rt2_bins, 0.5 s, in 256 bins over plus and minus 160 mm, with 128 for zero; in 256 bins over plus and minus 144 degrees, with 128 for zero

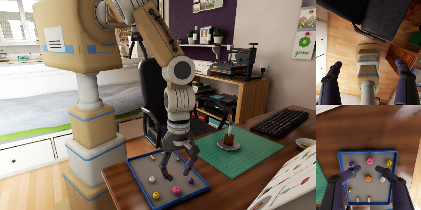R -90 -648 71, 1 0 -100, -90 44 -1, 34, tips 0 -26 146, 0 25 147. L 346 -18 349, 0 0 -100, 0 -100 0, 126, tips 0 75 146, 0 -74 147. Base. Camera -470 -917 451, 70 63 -33, 67 -75 -2

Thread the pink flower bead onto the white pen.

0 124 128 115 128 128 128 186 128 128 128 128 128 128 128 128 128 128 128 128 0 128 128 128 128 128 128 128 128 128
